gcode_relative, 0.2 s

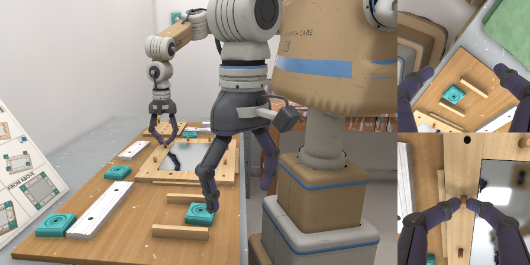R 447 -226 57, 0 0 -100, -96 29 0, 5, tips 0 -11 145, 0 10 146. L 356 349 170, 0 0 -100, 91 41 0, 80, tips 0 48 146, 0 -48 146. Base. Camera 465 691 374, -14 -94 -30, -99 16 -3

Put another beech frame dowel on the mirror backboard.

T1 G91 G1 X-0.3 Y0.6 Z-1.9 A0.0 B0.0 C0.0 S0.0
T2 G91 G1 X0.0 Y0.0 Z0.0 A0.0 B0.0 C0.0 S80.1
